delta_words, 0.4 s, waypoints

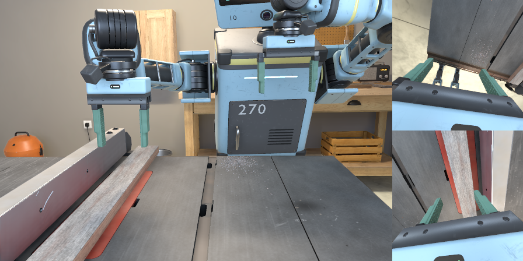R -148 153 620, -2 100 0, -100 -2 8, 75. L 217 76 793, 0 100 0, -100 0 1, 110. Camera 1237, -1 22 98, 100 3 0

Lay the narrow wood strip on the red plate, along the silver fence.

R right 7 up 3 away 9 tipaway 0 L up 1 tipaway 0
